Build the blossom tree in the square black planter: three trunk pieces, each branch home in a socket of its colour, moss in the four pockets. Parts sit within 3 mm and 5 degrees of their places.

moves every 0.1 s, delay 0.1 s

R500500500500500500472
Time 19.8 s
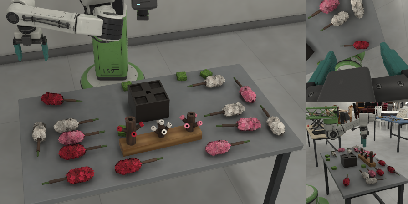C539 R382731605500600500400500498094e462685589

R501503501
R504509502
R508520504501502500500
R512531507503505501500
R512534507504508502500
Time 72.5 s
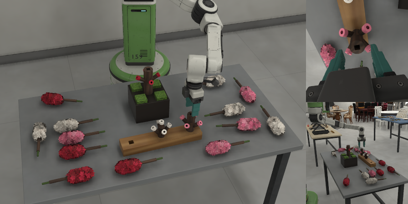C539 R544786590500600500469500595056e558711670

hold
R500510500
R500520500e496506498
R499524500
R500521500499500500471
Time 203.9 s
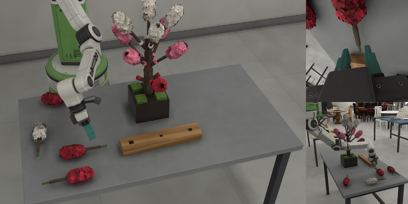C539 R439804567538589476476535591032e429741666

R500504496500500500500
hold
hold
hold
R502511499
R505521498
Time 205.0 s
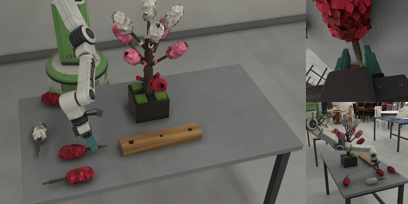C539 R441818564538590477476534591032e423738657

hold
hold
hold
hold
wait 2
R500490500
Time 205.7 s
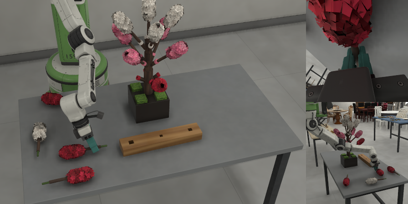C539 R442820564538590476476534591012e422738656

R500479501
R499468503499499500500
R499463506497498499500
R498463510493496498500e516508525
R497467514488494496500e514515533
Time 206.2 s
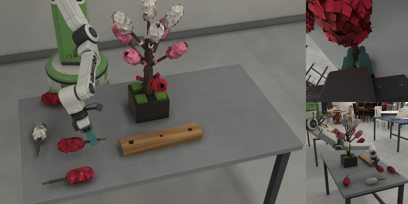C539 R442808565538589475476536590012e427739661

R495468519484493496500
R494469523483493496500
R495468528482493496500
R496468531481494497500
R498469535481495498500
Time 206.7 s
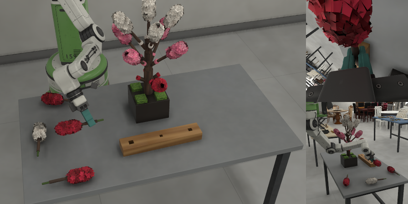C539 R439791575548577457469560574012e431750682

R500470536482495498500e481525555
R502473535483496499500e480520552
R505477532484497500500e482514549
R509480531484498501500e489508548
R513481531484499502500
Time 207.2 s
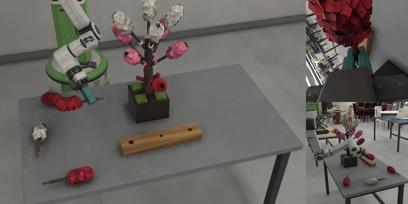C539 R440775595553557437466582546012e421763715

R519483533483499503500
R524485534482499504500
R529487533482500506500
R532489530482501508500
R533492526483501509500
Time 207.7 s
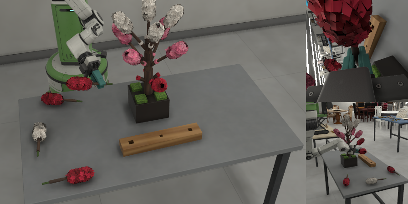C539 R450767610551540424460589520012e425758738

R534494523484501510500e505481535
R536495522487501509500
R537497521491500506500
R529500516496500503500
R519502509
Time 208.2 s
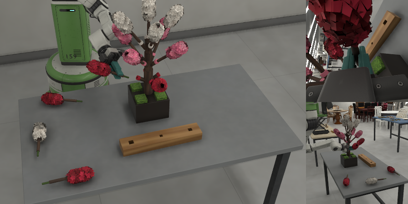C539 R468764622545527415447585499012e429747755

R509502504
hold
hold
hold
R503501501
R507503502499501501500
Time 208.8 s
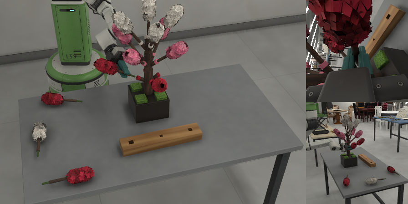C539 R473765625545527415446584498012e432743757

R509505503
R508506502
R505504501
hold
hold
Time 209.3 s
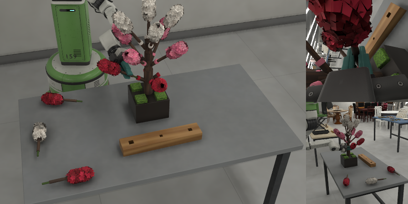C539 R476767626544526414445584498012e435741758

hold
R505504502
R508507503501499500500
R510509503
R511509503
R510509503
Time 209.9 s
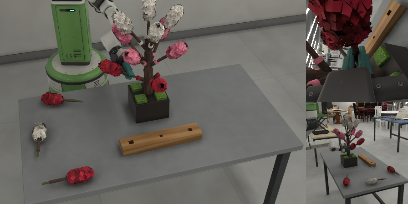C539 R479769626544526414446584498012e435740758

R508508503
R505506502
hold
hold
R501502501500500500520
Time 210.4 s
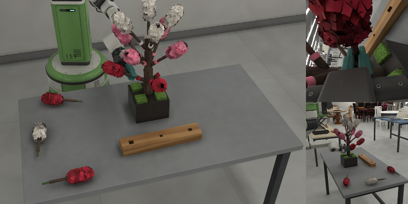C539 R481770627544526414446584498012e436740758

R500500501
R499500501
hold
hold
hold
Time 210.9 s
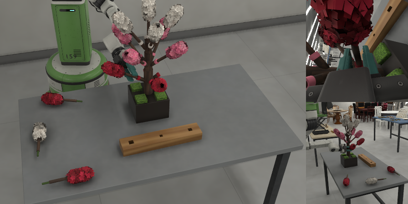C539 R481770627544526414446584498029e436740758

hold
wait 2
R495496510
R489493521
R483491532502501499500
R479490537504503498500
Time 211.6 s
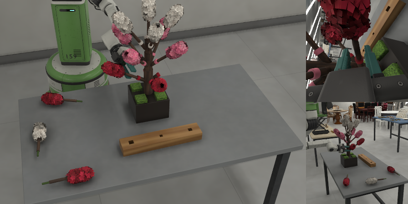C539 R477768633544526414446584498032e434738762

R475493536508506495500
R473498530512509492500
R471504522515510491500
R471509515516510491500
R468515508516510491500
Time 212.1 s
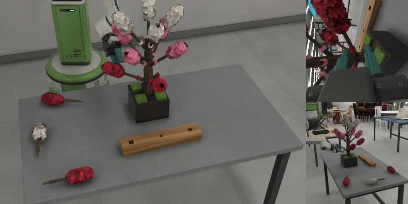C539 R464767649537538415457588520032e432723778

R466521503516510491500
R462526499517509492500e510504490
R459529497517509492500
R454531495517509493500
R452532494517508493500
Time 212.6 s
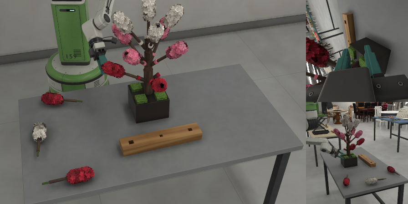C539 R445780649531557423477582552032e438721775

R450532494517508493500
R449530494517508494500e502532465
R450527495518508494500e500533461
R451523496518508494500e498533458
R456519497518508495500e497531456
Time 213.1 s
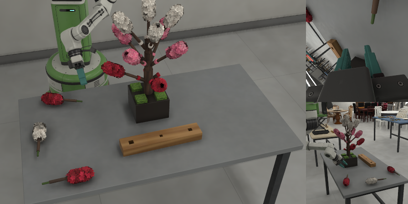C539 R419795646528574439495564577032e440736758

R463516498519508496500e495528457
R472514499518507497500
R481512499516506498500
R490512499512505499500
R496512499507503499500
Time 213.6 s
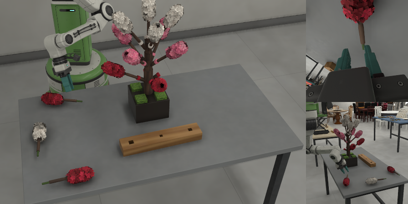C539 R403803645527588461510538592032e438748737

R499507499
hold
R500500500500500500500
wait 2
R502511498e497502501
R504522496e496503500
